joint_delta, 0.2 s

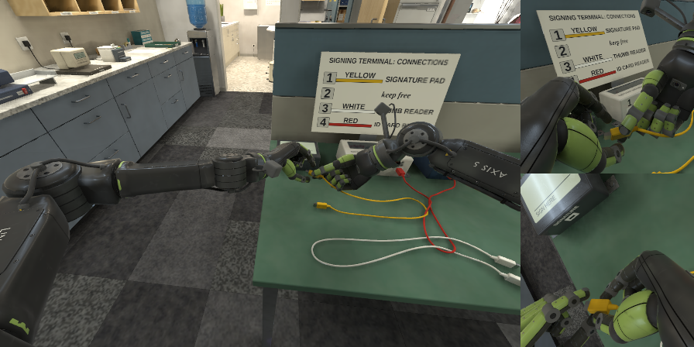R joints 92 51 -89 94 -67 56 -77, 534 -102 112, -10 95 -30, 51 -21 -83, 5, tips 15 32 124, 16 59 125, 7 45 63, -10 42 56, -22 42 51. L joints 87 32 -94 104 -160 22 -79, 540 -80 119, 17 -71 -68, -79 31 -52, 16, tips 15 -25 124, 15 -69 126, 7 -43 71, -10 -41 64, -22 -39 58. Torso joints 273. Base. Head 5 39. Camera 108 7 453, 77 7 -63, 9 -100 0

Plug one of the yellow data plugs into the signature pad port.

R500500500500500500500495t501513496i502488496m500500500r500500500l501499500 L500500500500500500500499t500500500i500500500m500499503r500500502l500500502 B500500500 E500500
